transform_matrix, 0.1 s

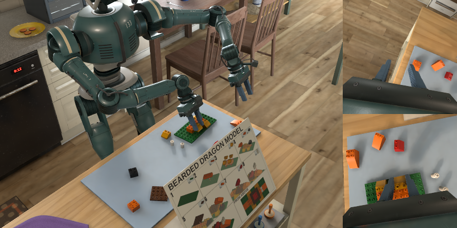R 485 141 62, 42 11 -90, 26 -97 0, 30. L 517 392 124, 43 14 -89, 33 -94 1, 47. Base. Camera 1428 -638 1088, -65 44 -62, 59 81 -4
right matrix: 0.868 0.258 0.423 0.485 0.233 -0.966 0.112 0.141 0.438 0.001 -0.899 0.062; gripper: 0.030
left matrix: 0.840 0.332 0.430 0.517 0.300 -0.943 0.141 0.392 0.453 0.011 -0.892 0.124; gripper: 0.047
base: 0.000 0.000 0.000

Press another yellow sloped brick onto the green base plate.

right matrix: 0.869 0.258 0.423 0.485 0.232 -0.966 0.112 0.141 0.438 0.001 -0.899 0.050; gripper: 0.000
